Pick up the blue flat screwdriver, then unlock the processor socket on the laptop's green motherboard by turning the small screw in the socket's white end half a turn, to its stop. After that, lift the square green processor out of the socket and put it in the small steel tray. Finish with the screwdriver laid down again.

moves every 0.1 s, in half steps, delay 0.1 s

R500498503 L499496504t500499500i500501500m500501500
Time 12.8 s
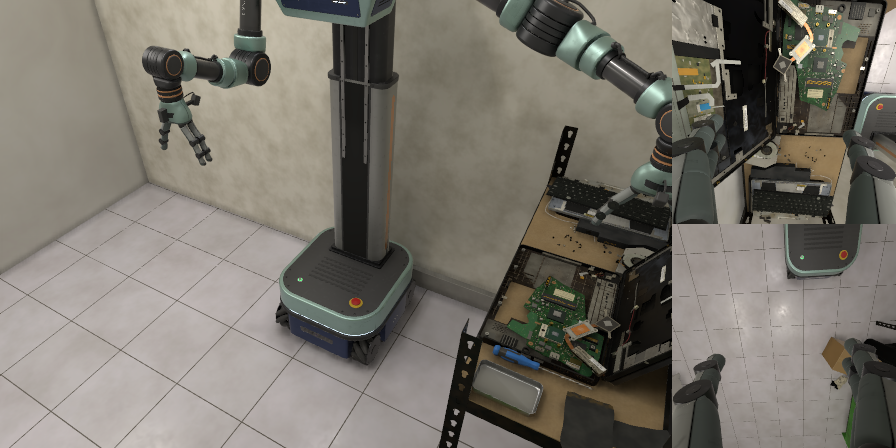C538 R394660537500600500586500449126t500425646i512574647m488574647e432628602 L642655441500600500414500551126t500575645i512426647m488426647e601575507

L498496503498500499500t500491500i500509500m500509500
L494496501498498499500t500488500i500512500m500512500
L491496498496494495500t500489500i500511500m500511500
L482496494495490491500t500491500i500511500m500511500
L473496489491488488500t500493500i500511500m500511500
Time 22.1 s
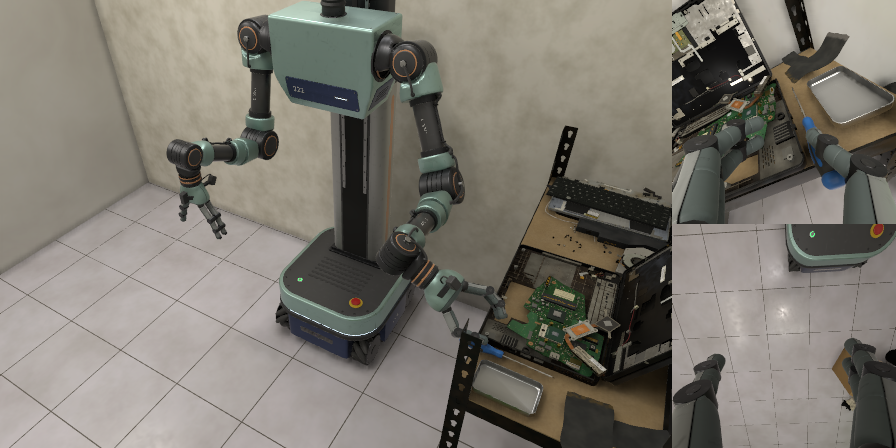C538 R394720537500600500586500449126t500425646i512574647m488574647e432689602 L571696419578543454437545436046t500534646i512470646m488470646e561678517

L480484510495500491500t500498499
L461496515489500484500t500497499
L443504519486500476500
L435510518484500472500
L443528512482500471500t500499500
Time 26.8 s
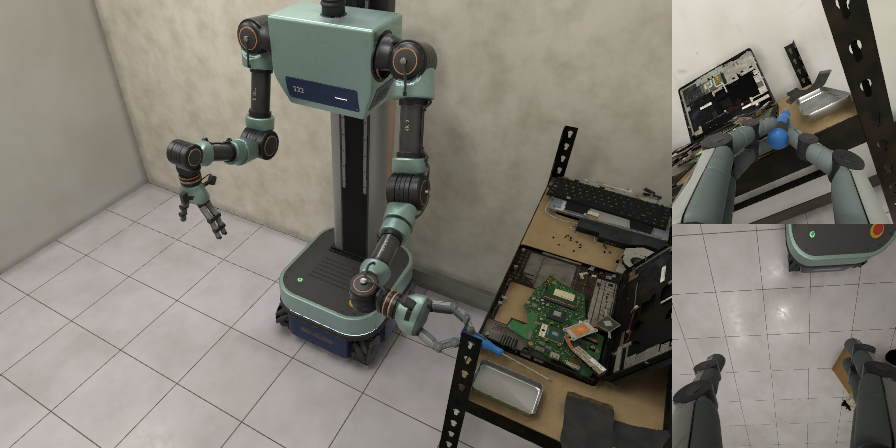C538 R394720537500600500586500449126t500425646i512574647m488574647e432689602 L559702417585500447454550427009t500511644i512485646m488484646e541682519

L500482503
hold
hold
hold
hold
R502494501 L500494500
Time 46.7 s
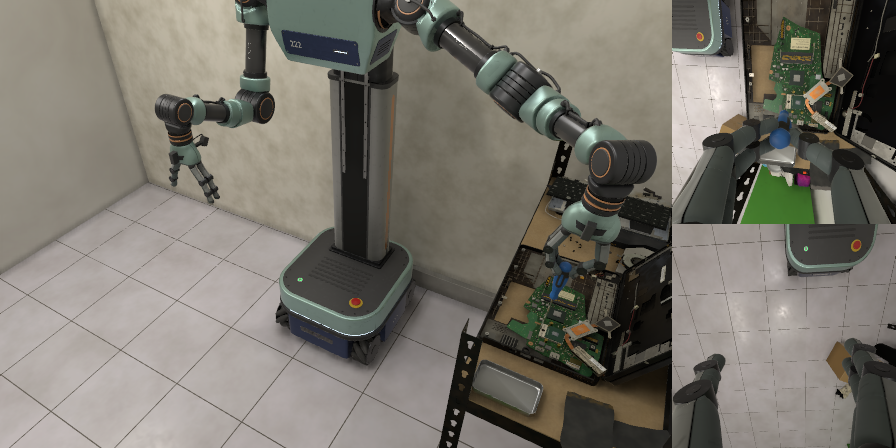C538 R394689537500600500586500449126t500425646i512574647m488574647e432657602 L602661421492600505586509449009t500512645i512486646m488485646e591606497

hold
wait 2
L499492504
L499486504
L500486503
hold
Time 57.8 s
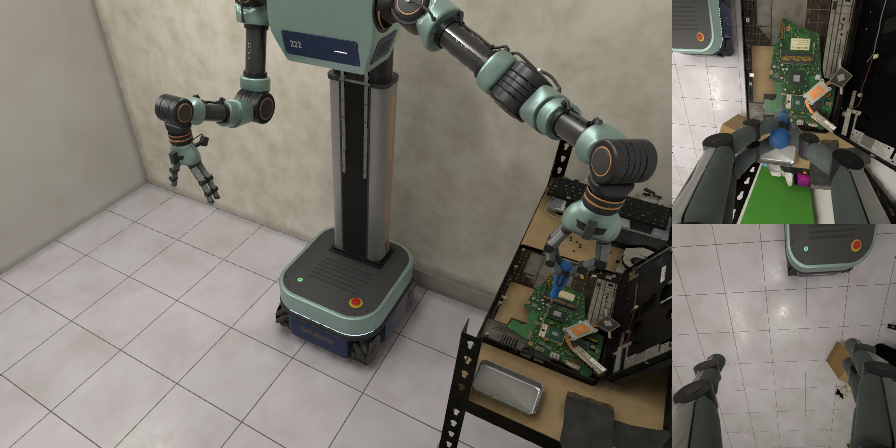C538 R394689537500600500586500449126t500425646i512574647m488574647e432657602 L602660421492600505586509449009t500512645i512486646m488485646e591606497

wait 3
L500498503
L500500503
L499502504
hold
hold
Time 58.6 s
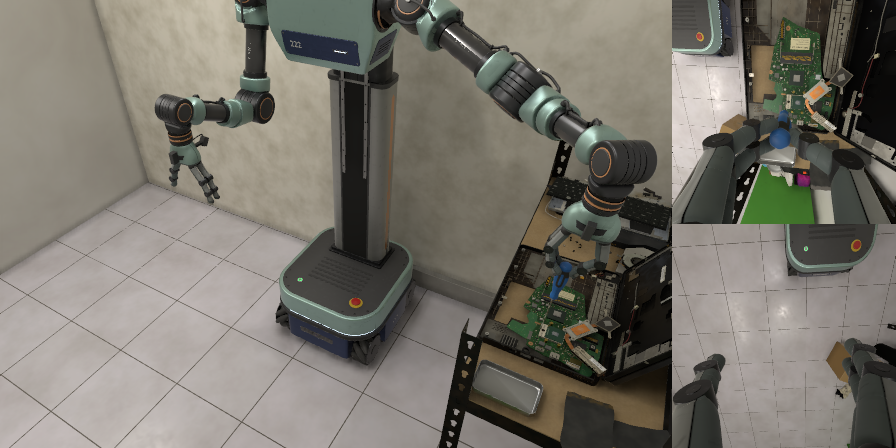C538 R394689537500600500586500449126t500425646i512574647m488574647e432657602 L602661422492600505586509449009t500512645i512486646m488485646e591606497

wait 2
L499494502
L499488502
L498486503
L499490504
hold
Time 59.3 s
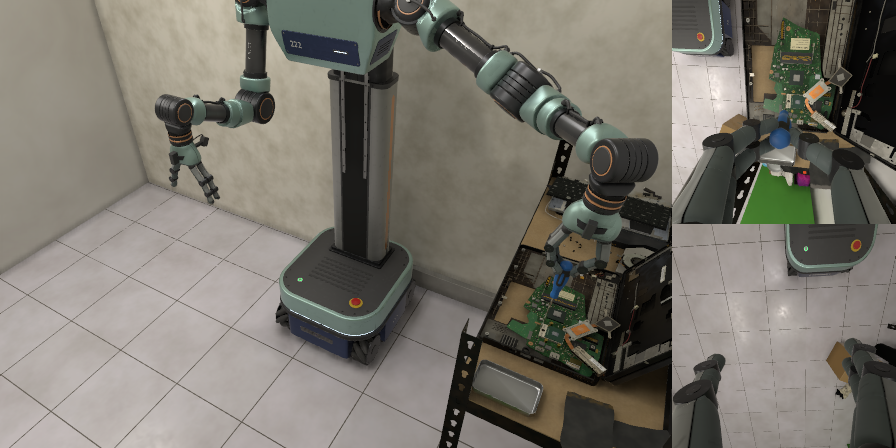C538 R394689537500600500586500449126t500425646i512574647m488574647e432657602 L602660421492600505586509450009t500512645i512486646m488485646e591605497

hold
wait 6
L499498504
L499500504
hold
L498502503
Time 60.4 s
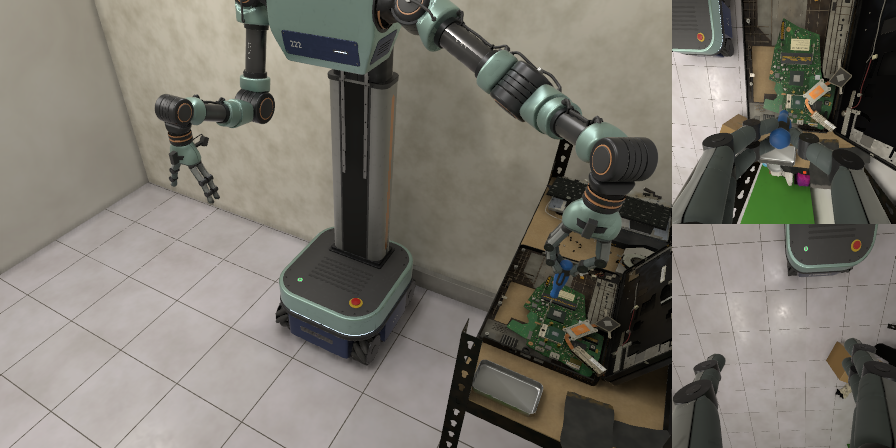C538 R394689537500600500586500449126t500425646i512574647m488574647e432657602 L602660421492600505586509449009t500512645i512486646m488485646e591605497

L498504503
hold
hold
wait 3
L500490503
L500484503
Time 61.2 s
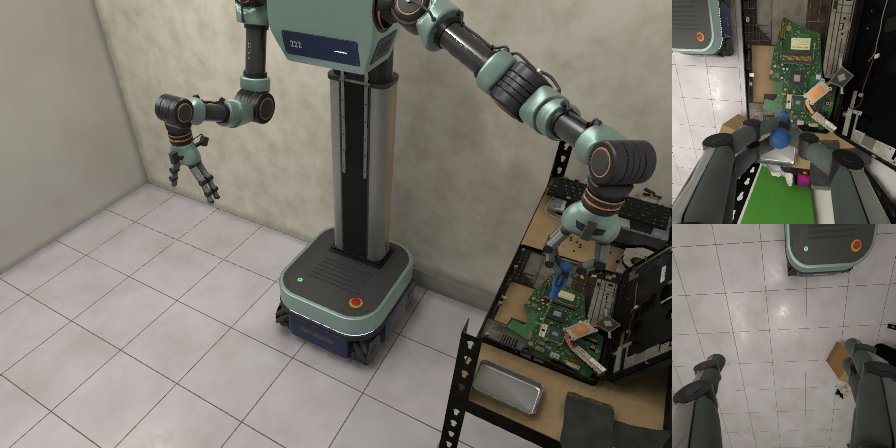C538 R394689537500600500586500449126t500425646i512574647m488574647e432657602 L602661421492600505586509449009t500512645i512486646m488485646e591606497

L502486504498500496500
L499492504496500492500
hold
L499496504
hold
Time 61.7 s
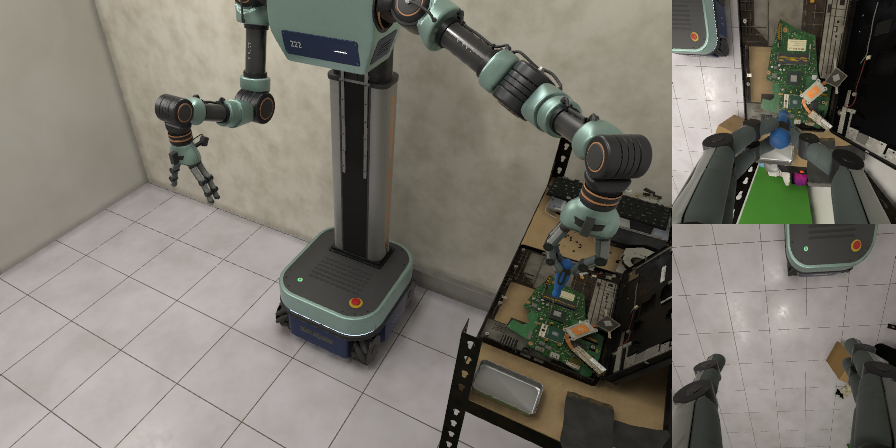C538 R394689537500600500586500449126t500425646i512574647m488574647e432657602 L602659421496600503586505449009t500512645i512486646m488485646e593606498

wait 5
L498498503
hold
hold
L499498502
L500500503
L499502504t500477488
L499502504
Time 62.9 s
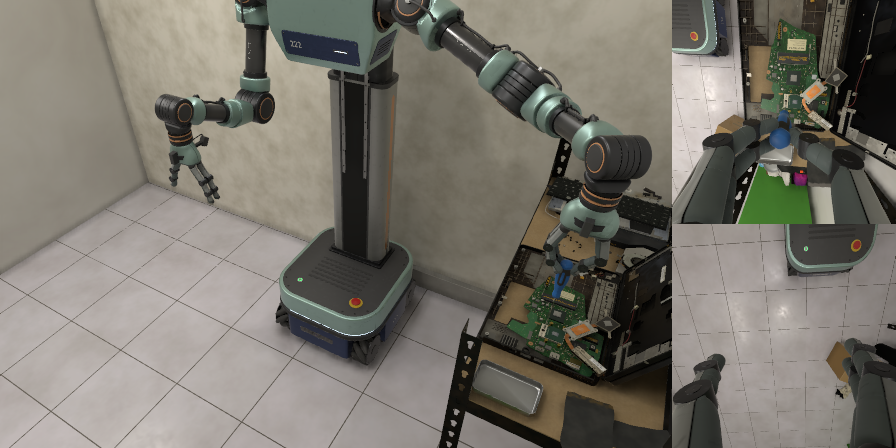C538 R394689537500600500586500449126t500425646i512574647m488574647e432657602 L602659421495600503586505449009t500512645i512486646m488485646e592606498

L499502504
hold
hold
hold
L499502502
hold
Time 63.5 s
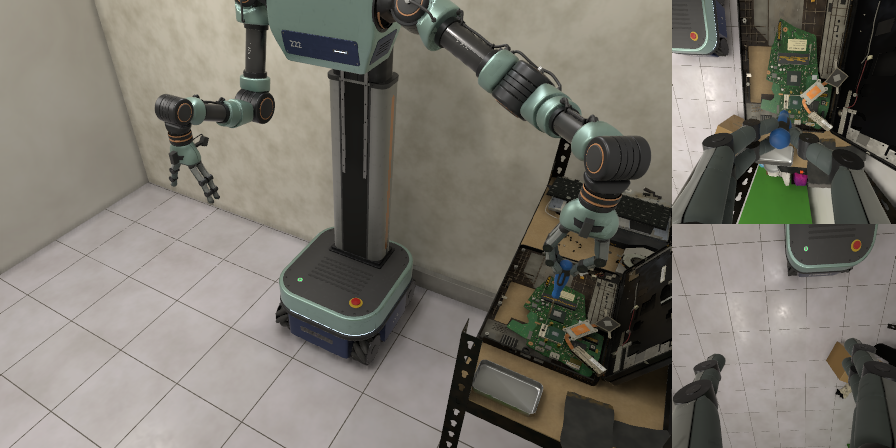C538 R394689537500600500586500449126t500425646i512574647m488574647e432657602 L602660422495600503586506449009t500512645i512486646m488485646e593606498

hold
hold
L500496503
L500492503
L498490503
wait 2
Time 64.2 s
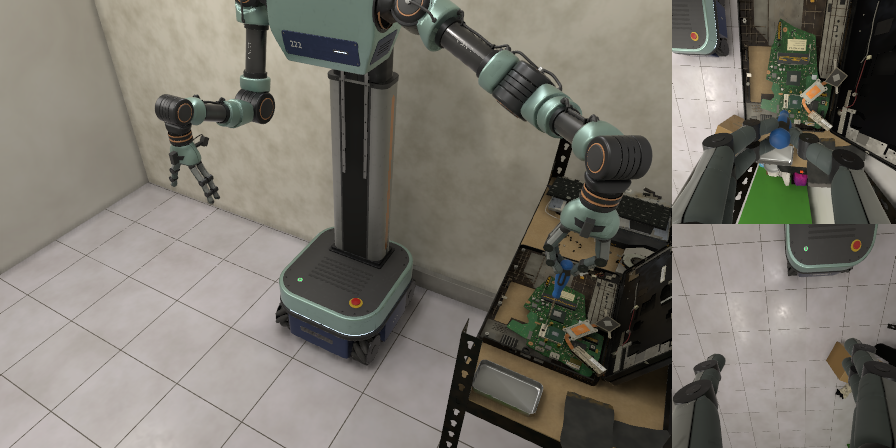C538 R394689537500600500586500449126t500425646i512574647m488574647e432657602 L602659421495600503586506449009t500512645i512486646m488485646e593606498

hold
hold
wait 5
L499498504
L499500504
hold
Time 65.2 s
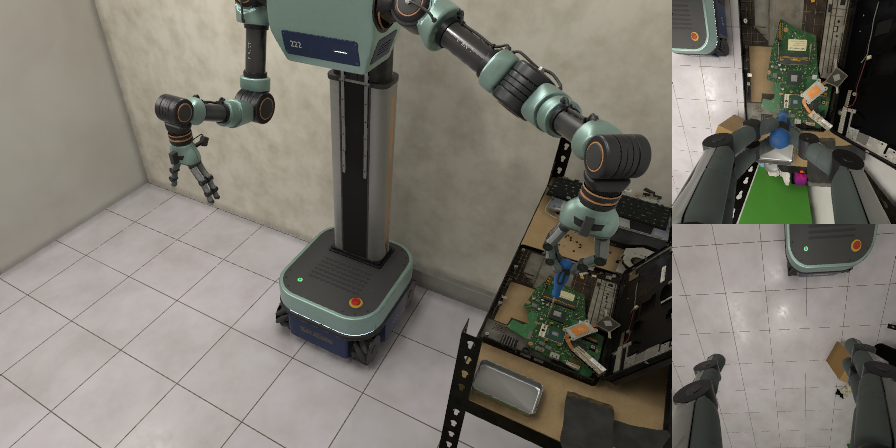C538 R394689537500600500586500449126t500425646i512574647m488574647e432657602 L602659421495600503586506449009t500512645i512486646m488485646e593606498

L499500504
L499502504
L500502503
hold
hold
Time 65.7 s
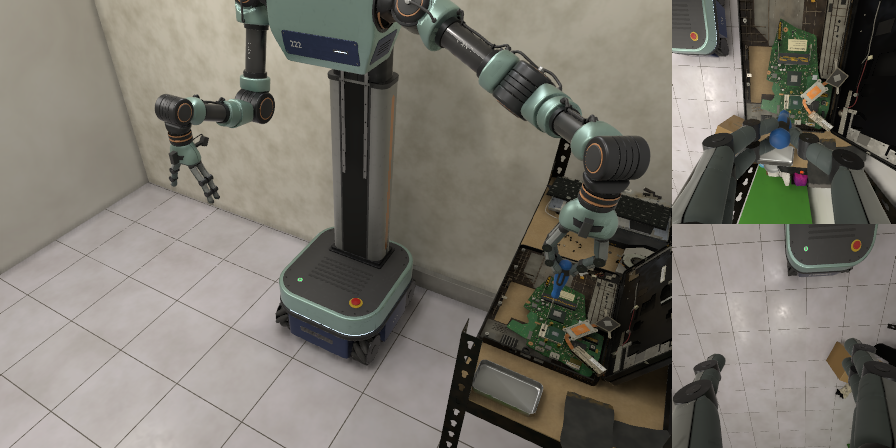C538 R394689537500600500586500449126t500425646i512574647m488574647e432657602 L602660422495600503586505449009t500512645i512486646m488485646e593606499

hold
hold
hold
L498502503
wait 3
L500496503
L500490503
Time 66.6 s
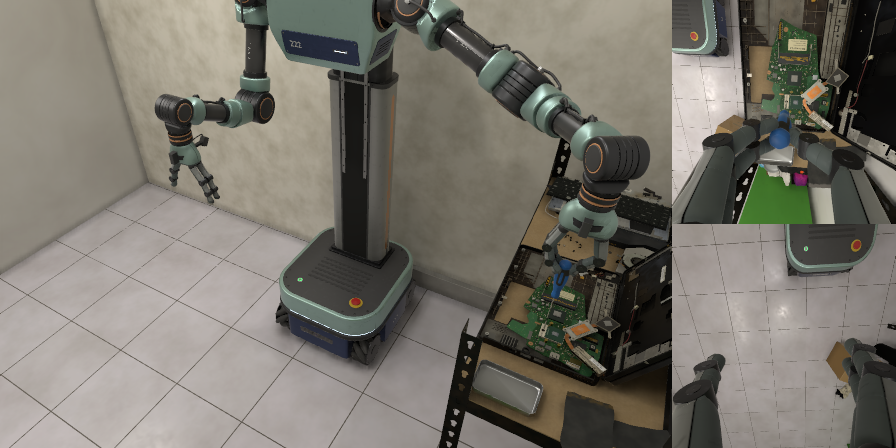C538 R394689537500600500586500449126t500425646i512574647m488574647e432657602 L602660422495600503586506449009t500512645i512486646m488485646e593606499

L499490502
hold
hold
hold
hold
hold
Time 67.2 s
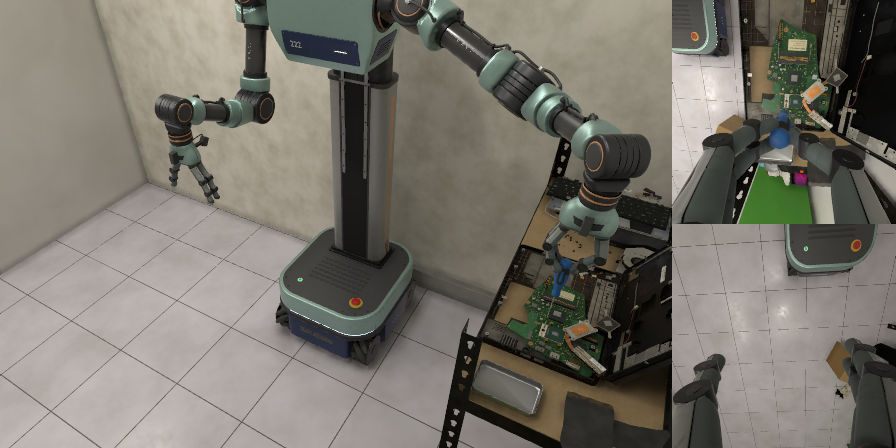C538 R394689537500600500586500449126t500425646i512574647m488574647e432657602 L602659421495600503586505449009t500512645i512486646m488485646e593606498

hold
L498496503
hold
hold
hold
L499498504
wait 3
L499498504
L499500504
L499502504
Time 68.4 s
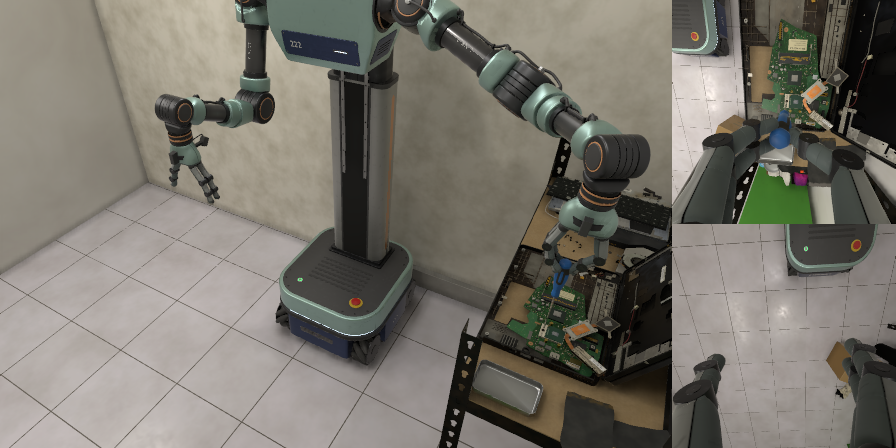C538 R394689537500600500586500449126t500425646i512574647m488574647e432657602 L602659422495600503586505449009t500512645i512486646m488485646e593606499

hold
L499502502
hold
hold
L499498504
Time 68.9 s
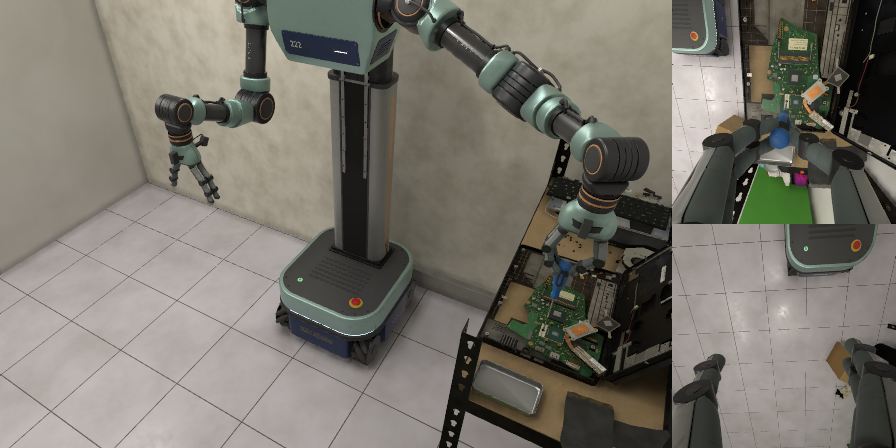C538 R394689537500600500586500449126t500425646i512574647m488574647e432657602 L602660421495600503586506449009t500512645i512486646m488485646e592606498

hold
hold
hold
L500500503
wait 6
L498502503500492500500
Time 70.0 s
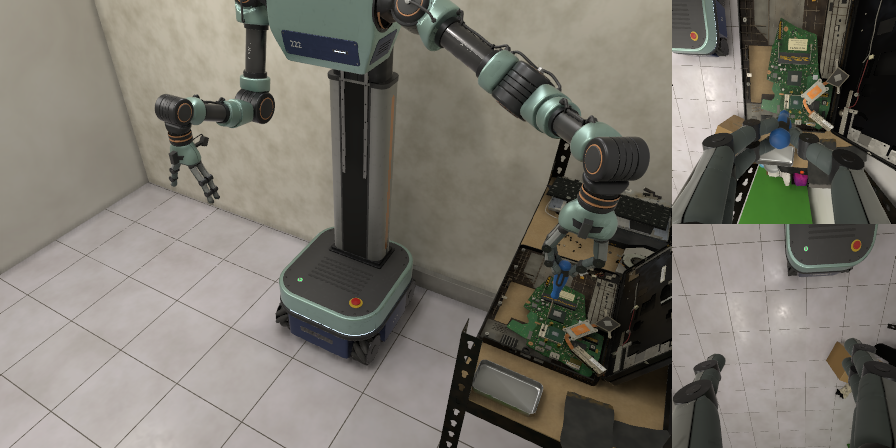C538 R394689537500600500586500449126t500425646i512574647m488574647e432657602 L602660422495600503586506449009t500512645i512486646m488485646e593606499

L498502503500484500500
L499502504500474500500
L499502504500468500500
L499502504500462500500
L501502506500460500500
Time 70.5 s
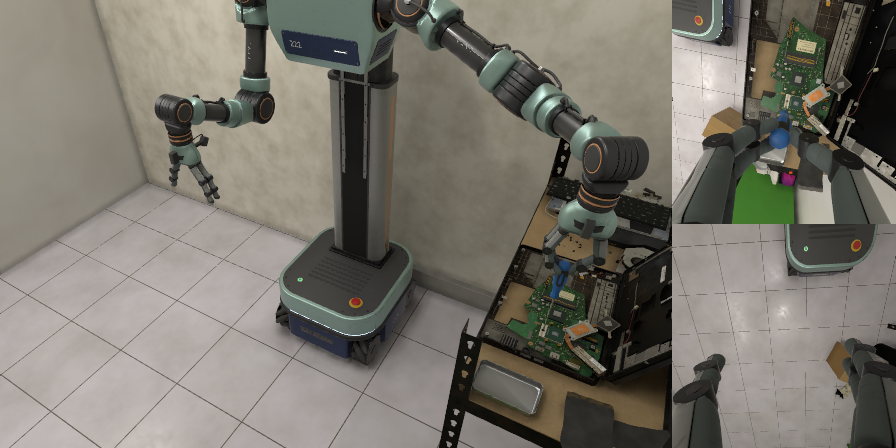C538 R394689537500600500586500449126t500425646i512574647m488574647e432657602 L601660422495600502593506465009t500512645i512486646m488485646e593606499

L498502506500454500500
L498502506500450500500
L498502506500444500500
L499502504500442500500
L496502505500440500500
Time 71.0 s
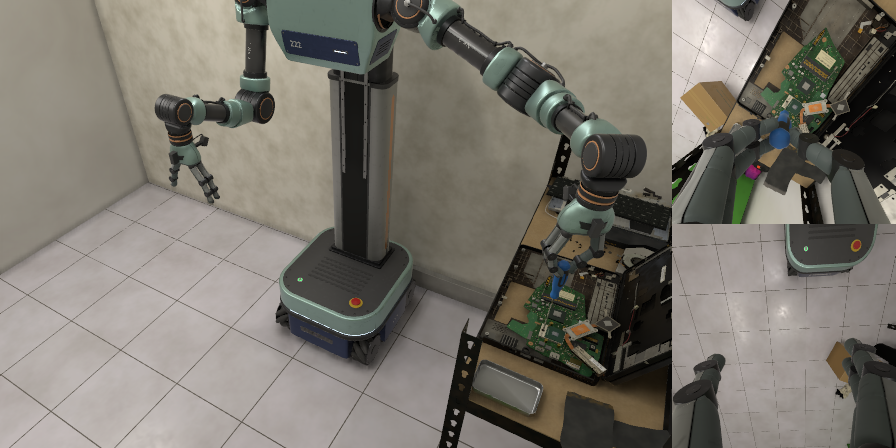C538 R394689537500600500586500449126t500425646i512574647m488574647e432657602 L601660422495600500600505506009t500512645i512486646m488485646e596605502

L498502506500442500500
L498502506500440500500
L496502505500442500500
L496502505500440500500
L498502503500440500500
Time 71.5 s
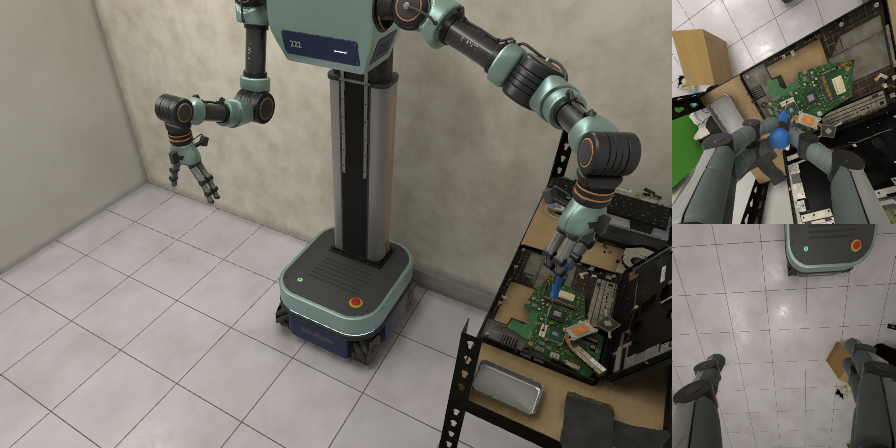C538 R394689537500600500586500449126t500425646i512574647m488574647e432657602 L601660422496600497583505555009t500512645i512486646m488485646e599604504

L498502503500440500500
L496502505502442501500
L496502505502442501500
L496502505500440500500
L498502503500440500500
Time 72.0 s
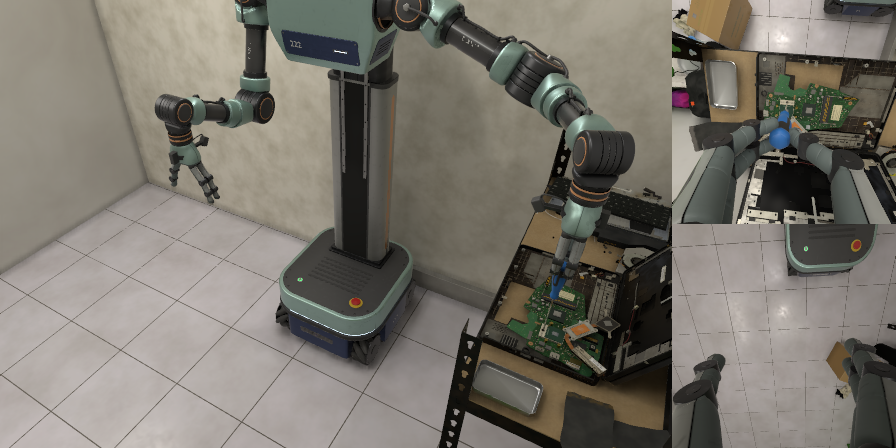C538 R394689537500600500586500449126t500425646i512574647m488574647e432657602 L600660422498600495544505590009t500512645i512486646m488485646e600603505

L498502503500442500500
L496502502500440500500
L496502502500440500500
L496502502499442502500
L498502503499442502500
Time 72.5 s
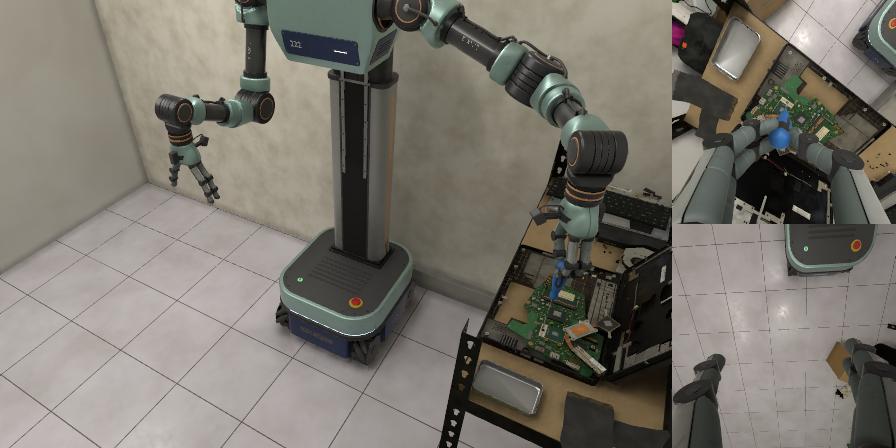C538 R394689537500600500586500449126t500425646i512574647m488574647e432657602 L600660422501600495492506600009t500512645i512486646m488485646e600603505

L498502503500440500500
L496502502502442501500
L497502500502442501500
L499502502500444500500
L499502502500450500500
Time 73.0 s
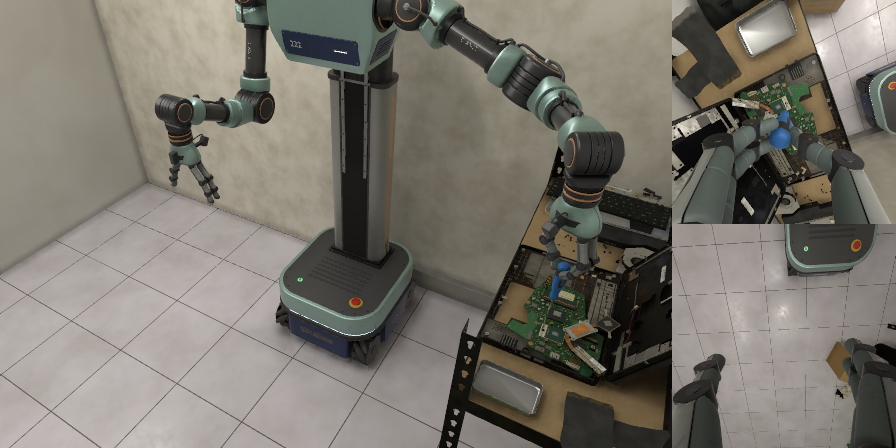C538 R394689537500600500586500449126t500425646i512574647m488574647e432657602 L600660422503600495444505582009t500512645i512486646m488485646e599605504

L499502502500454500500
L499502502500458500500
L499502502500460500500
L498502503500464500500
L498502503502464501500
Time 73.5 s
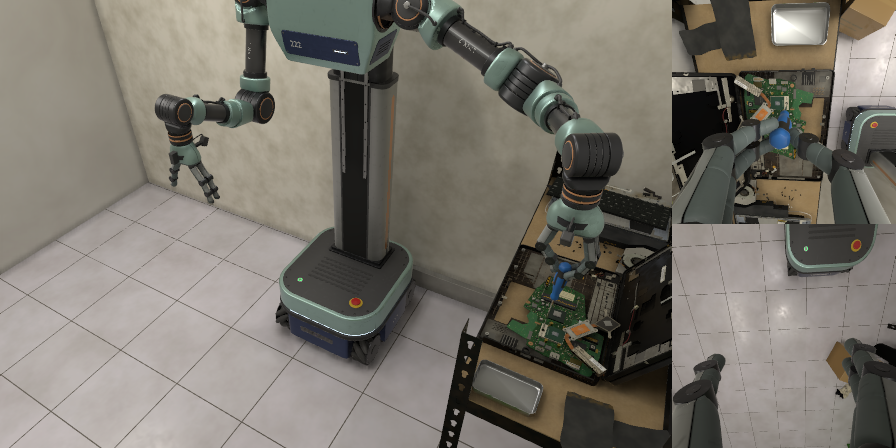C538 R394689537500600500586500449126t500425646i512574647m488574647e432657602 L600660421505600497416506553009t500512645i512486646m488485646e597606503

L499502502502462501500
L499502502500462500500
L500502503500462500500
L500502503500464500500
L499502502499470502500
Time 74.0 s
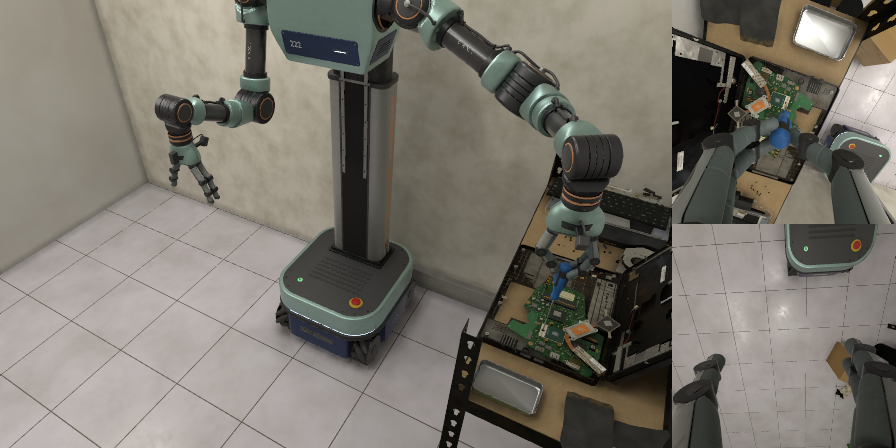C538 R394689537500600500586500449126t500425646i512574647m488574647e432657602 L600660421506600499403506523009t500512645i512486646m488485646e595607501

L498502503499478502500
L499502504500488500500
hold
L499502502
hold
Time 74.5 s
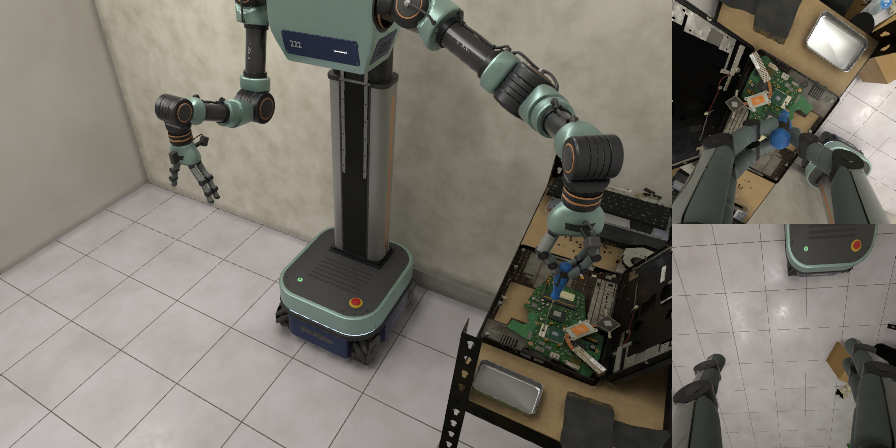C538 R394689537500600500586500449126t500425646i512574647m488574647e432657602 L600660421506600499400506507009t500512645i512486646m488485646e594608501

hold
L499502504502508501500
L499500504502520501500
L498500503499530502500
L499498504499536502500
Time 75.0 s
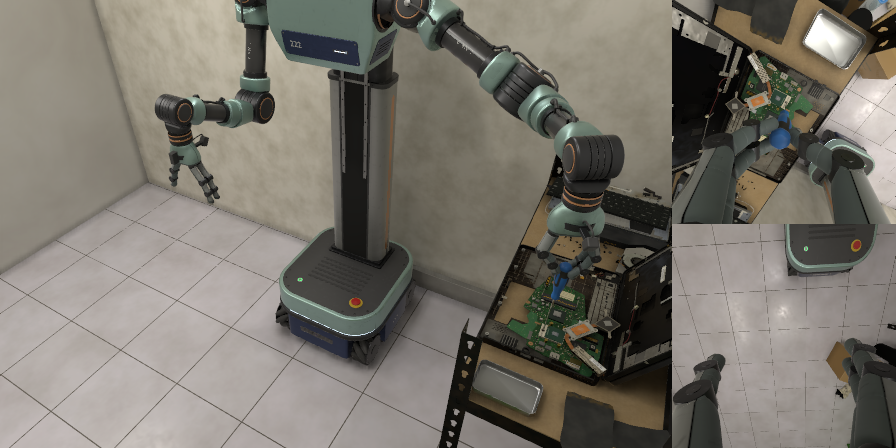C538 R394689537500600500586500449126t500425646i512574647m488574647e432657602 L600660421506600500401506513009t500512645i512486646m488485646e594608501

L499498504500538500500
L499498504500538500500
L499498504500536500500
L499498504500532500500
L500498503500520500500
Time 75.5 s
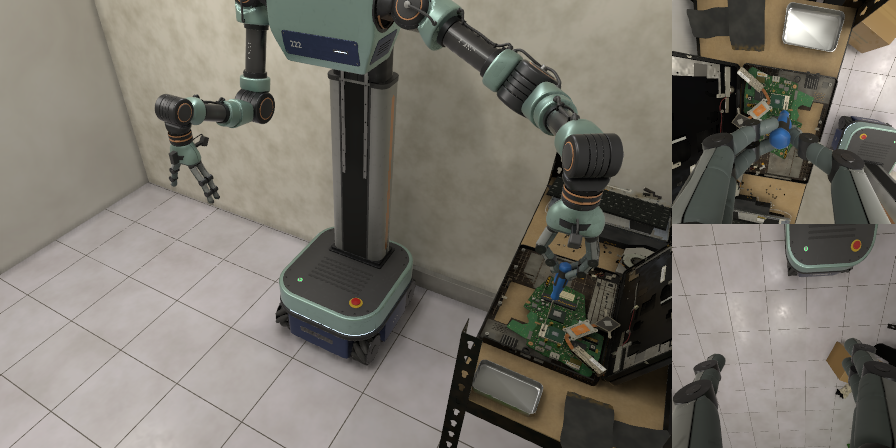C538 R394689537500600500586500449126t500425646i512574647m488574647e432657602 L600660421505600498410506544009t500512645i512486646m488485646e596607502

hold
hold
L498498503
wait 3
L500496503
hold
L501496506
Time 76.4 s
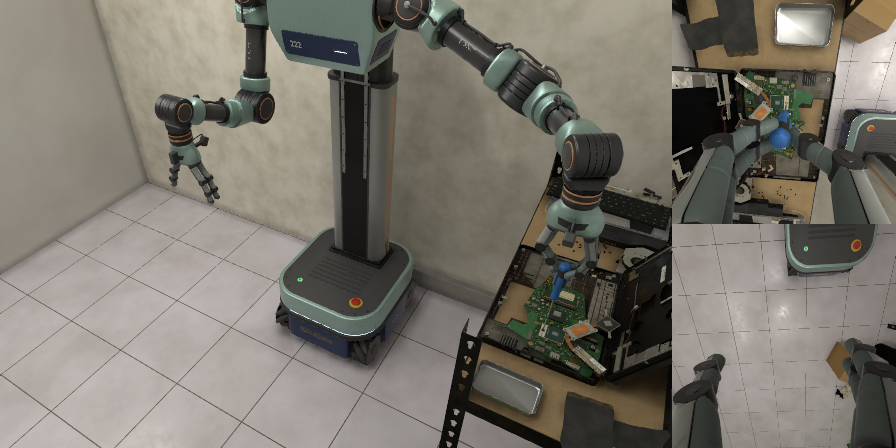C538 R394689537500600500586500449126t500425646i512574647m488574647e432657602 L600660421505600497415506552009t500512645i512486646m488485646e597607503

L502496507
hold
L501498506
L499500504
L499500504
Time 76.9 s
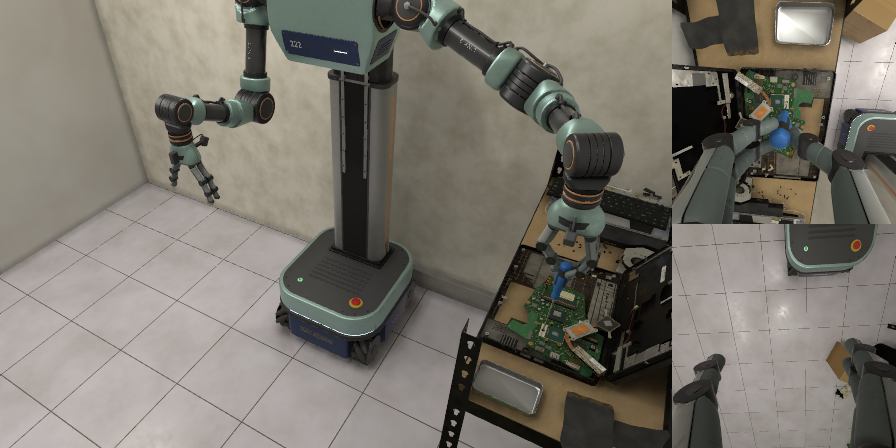C538 R394689537500600500586500449126t500425646i512574647m488574647e432657602 L600660422505600497415506552009t500512645i512486646m488485646e598606503

L499502504
L500502503500490500500
L499502502502478501500
L499502502502468501500
L498502503500466500500
L500502503500466500500
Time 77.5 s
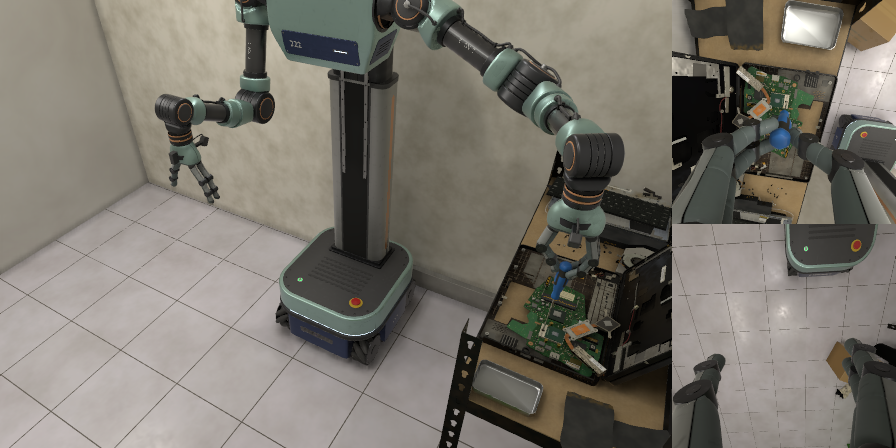C538 R394689537500600500586500449126t500425646i512574647m488574647e432657602 L600660422505600498409505540009t500512645i512486646m488485646e596607502

L500502503499468502500
L499502502499468502500
L498502503500470500500
L499502504502476501500
L500502503502484501500
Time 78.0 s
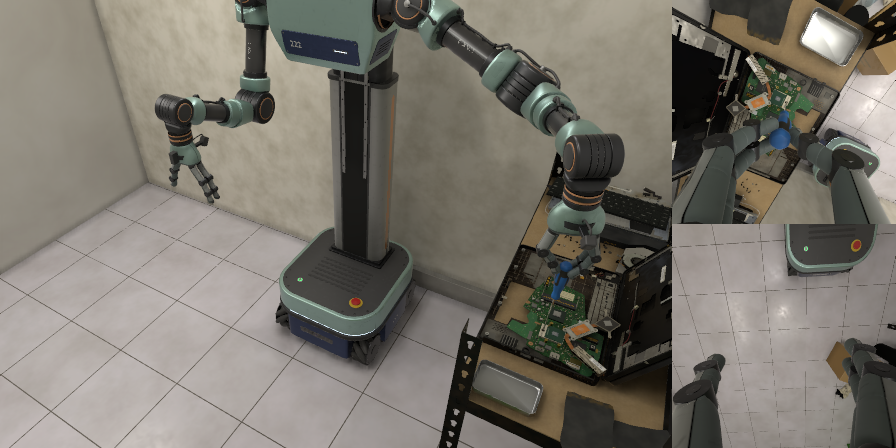C538 R394689537500600500586500449126t500425646i512574647m488574647e432657602 L600660422506600499401506513009t500512645i512486646m488485646e595607502

hold
hold
hold
hold
L499500504500508500500
L499498504500516500500
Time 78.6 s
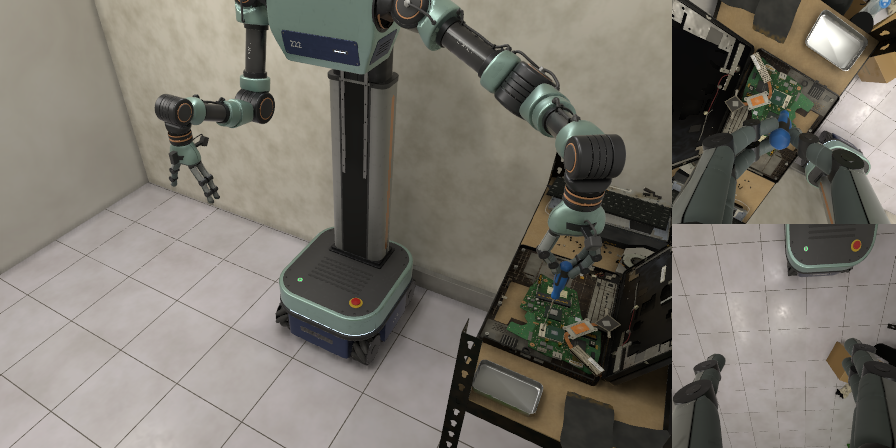C538 R394689537500600500586500449126t500425646i512574647m488574647e432657602 L600660422505600500400505507009t500512645i512486646m488485646e595607501

L499496504500522500500
L499496504500524500500
L499494504500528500500
L499492504500530500500
L500490503500528500500
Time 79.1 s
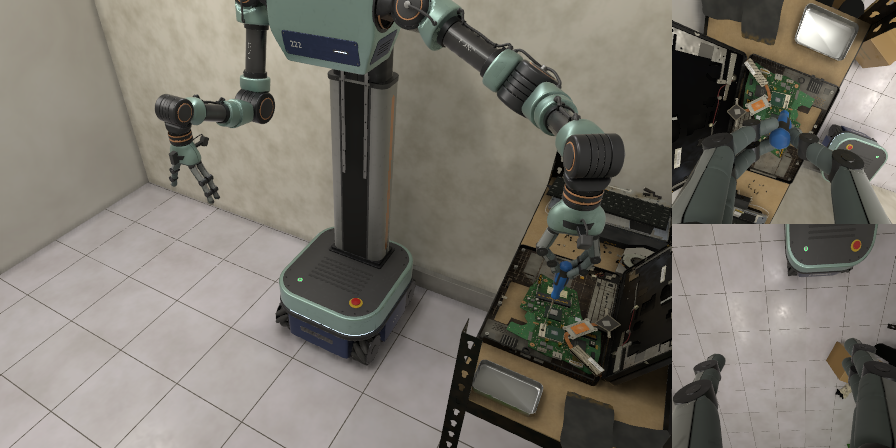C538 R394689537500600500586500449126t500425646i512574647m488574647e432657602 L600660422505600499404505526009t500512645i512486646m488485646e596607502

L500490503500522500500
L499488504500514500500
L499488504500508500500
L499490504
hold
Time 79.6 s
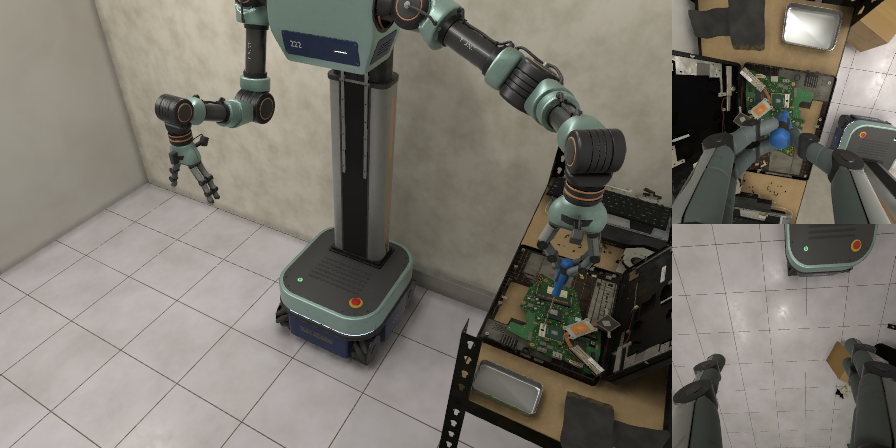C538 R394689537500600500586500449126t500425646i512574647m488574647e432657602 L600658422505600498410505543009t500512645i512486646m488485646e597605503

hold
hold
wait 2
L493494502496500495500
L487490500493498490500
L476486502487494480500
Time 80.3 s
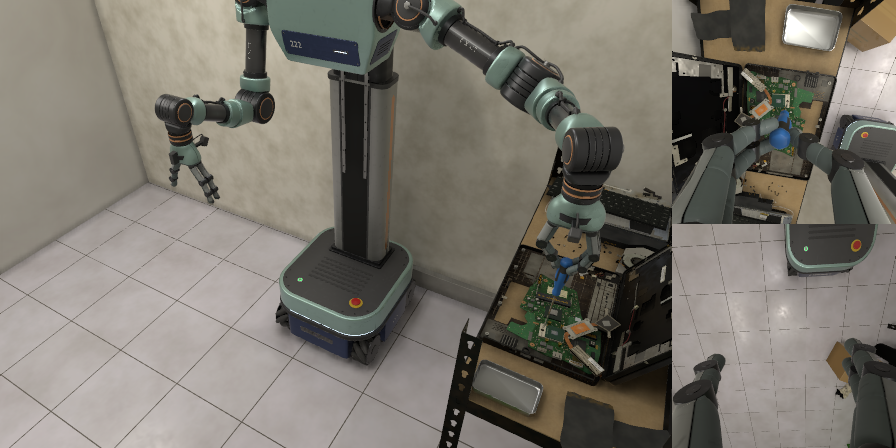C538 R394689537500600500586500449126t500425646i512574647m488574647e432657602 L599657422507600497410508543009t500512645i512486646m488485646e598605503

L466484502481490473500
L460484502476486469500
L456484501474484468500t500478489i500521489
L456486501472482468500
L456488499469482468500
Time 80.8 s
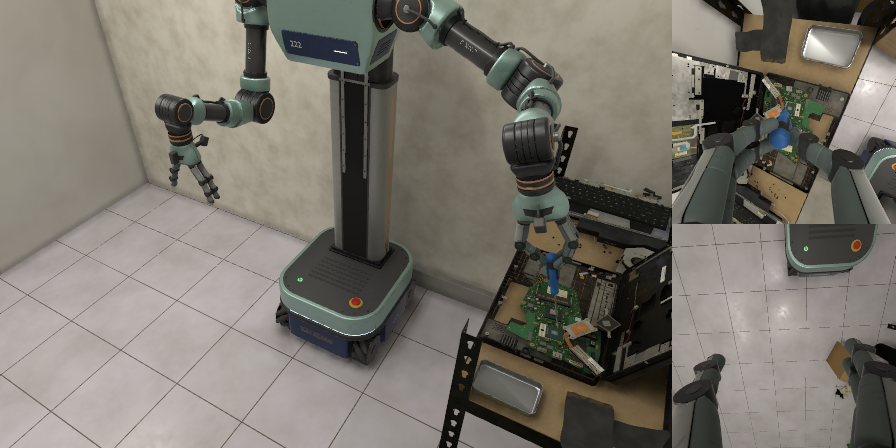C538 R394689537500600500586500449126t500425646i512574647m488574647e432657602 L591654421534592480412538528009t500512645i512486646m488485646e600607506

L460492499469482471500
L460494499468482473500
L463496499468482473500
L464500500468482476500
L464504500466484476500
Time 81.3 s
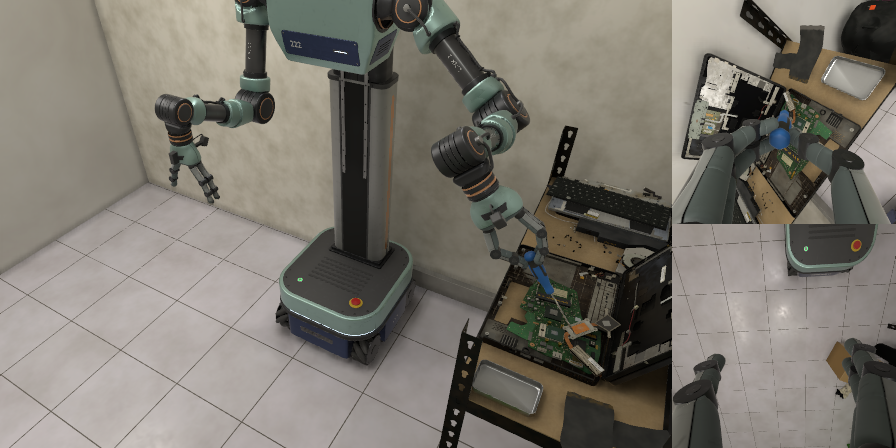C538 R394689537500600500586500449126t500425646i512574647m488574647e432657602 L581652420559572465423563499009t500512645i512486646m488485646e587626507

L466504499464484478500
L464508500461484478500
L464510500460486477500
L464516500457486477500
L463516499454488477500
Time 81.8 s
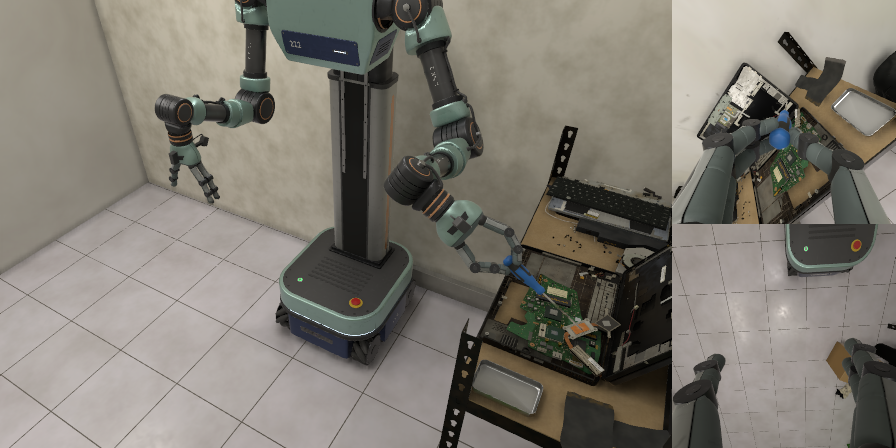C538 R394689537500600500586500449126t500425646i512574647m488574647e432657602 L572655419577545454438571466009t500512645i512486646m488485646e566643513

L461520498449490478500
L460524499446492478500
L461522498450494479500
L466522499455496483500
L474516498464500488500
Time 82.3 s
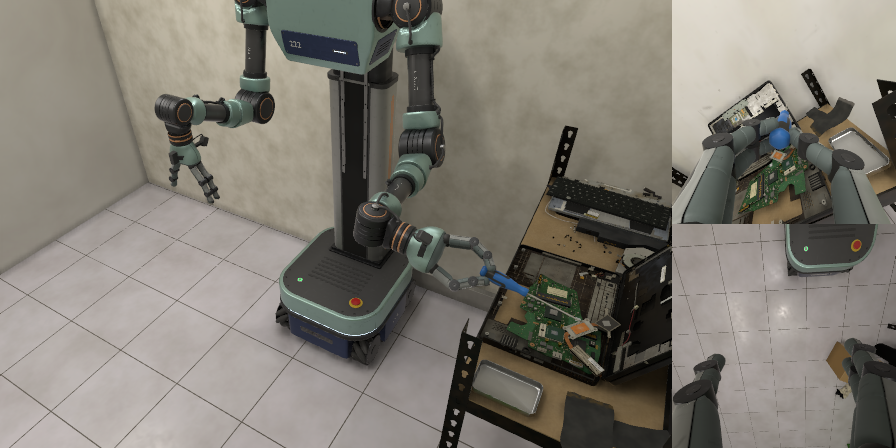C538 R394689537500600500586500449126t500425646i512574647m488574647e432657602 L562660417586508449455558432009t500512645i512486646m488485646e547650519

L484510501476502492500
hold
L499498502496500499500
hold
hold
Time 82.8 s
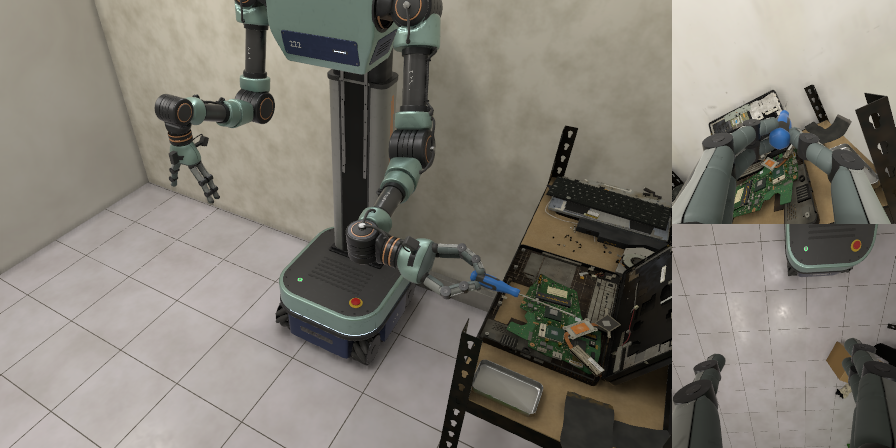C538 R394689537500600500586500449126t500425646i512574647m488574647e432657602 L559662417586496449457549424009t500512645i512486646m488485646e541650519

hold
hold
hold
L503498502
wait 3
R500502503 L500500503
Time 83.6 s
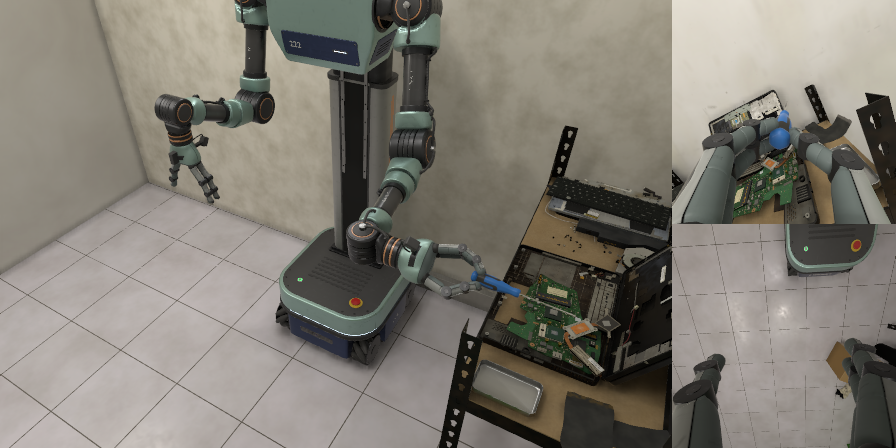C538 R394689537500600500586500449126t500425646i512574647m488574647e432657602 L559662417586496449457549425009t500512645i512486646m488485646e541650519

R500510503e498512499 L500510503e497510498
R500524503e498526499 L499522502e497524498
R502536501e498538499 L500534500e497536498
R500548500e500542500 L500546500e495540496
R502550501e502544501 L502550501e495542496
